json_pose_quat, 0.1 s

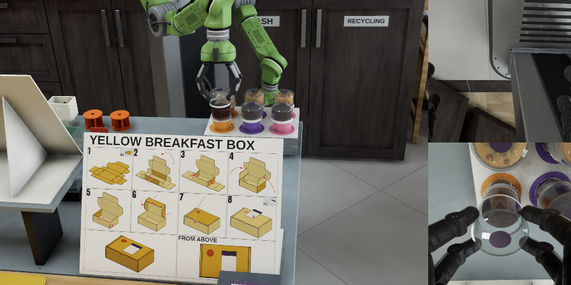R 407 -223 948, 10 -10 -99, 69 73 0, 41, tips 19 -28 146, 18 30 146, -18 29 146, -18 -28 146. L 77 189 598, -25 0 -97, 0 -100 0, 126, tips 18 74 147, 18 -74 147, -18 -74 147, -18 74 147. Base. Camera 1596 -1004 1604, -73 47 -50, 56 83 -5
{"right": {"position": [0.407, -0.223, 0.948], "rotation": [0.065, 0.368, 0.927, -0.028], "gripper": 0.041, "thumb": [0.019, -0.028, 0.146], "index": [0.018, 0.030, 0.146], "middle": [-0.018, 0.029, 0.146], "ring": [-0.018, -0.028, 0.146]}, "left": {"position": [0.077, 0.189, 0.598], "rotation": [0.000, 0.992, 0.002, -0.127], "gripper": 0.126, "thumb": [0.018, 0.074, 0.147], "index": [0.018, -0.074, 0.147], "middle": [-0.018, -0.074, 0.147], "ring": [-0.018, 0.074, 0.147]}, "base": [0.000, 0.000, 0.000]}

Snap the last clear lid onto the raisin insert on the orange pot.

{"right": {"position": [0.408, -0.223, 0.947], "rotation": [0.065, 0.367, 0.928, -0.028], "gripper": 0.027, "thumb": [0.019, -0.012, 0.141], "index": [0.019, 0.006, 0.138], "middle": [-0.017, 0.006, 0.139], "ring": [-0.017, -0.005, 0.139]}}
